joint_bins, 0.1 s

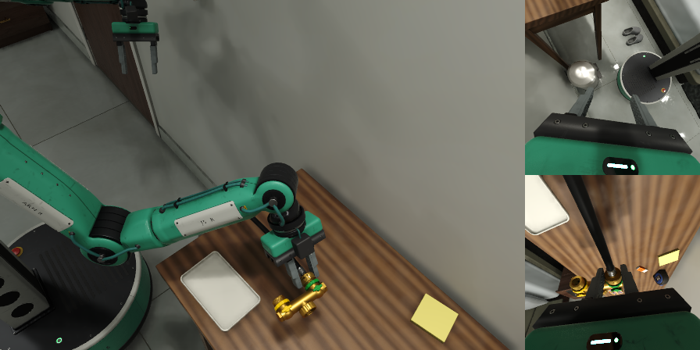R joints 19 24 35 88 -16 -99 52, 463 -735 139, -3 -49 -87, 99 -12 3, 30. L joints 59 21 -66 97 -91 89 -58, 499 -28 210, -33 -39 -86, -79 61 3, 70. Torso joints 706. Camera 183 -947 891, 39 48 -78, 77 -63 0

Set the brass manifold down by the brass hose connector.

136 133 130 110 121 131 140 40 128 128 128 128 128 128 128 162 128
